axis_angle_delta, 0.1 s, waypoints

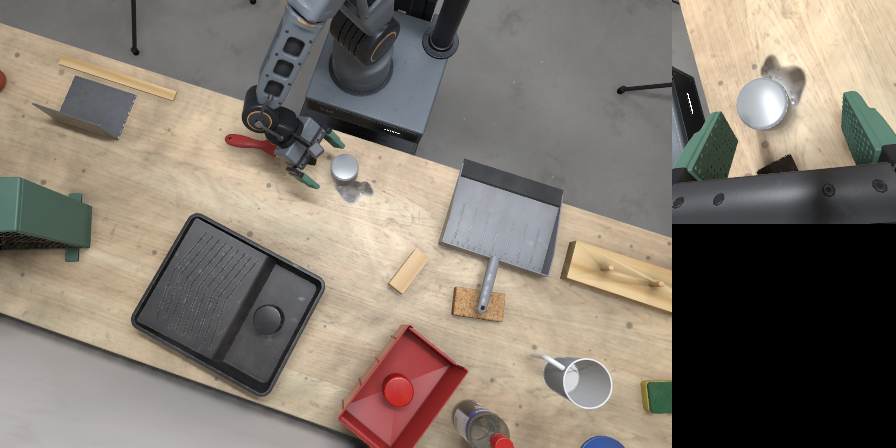R 350 4 103, 17 72 -68, 98 -22 1, 94. Camera 628 126 1173, -15 -5 -99, -32 95 0

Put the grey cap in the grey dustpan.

position: -1.4 0.5 -0.3; rotation: 0.00 0.23 0.97 2.1
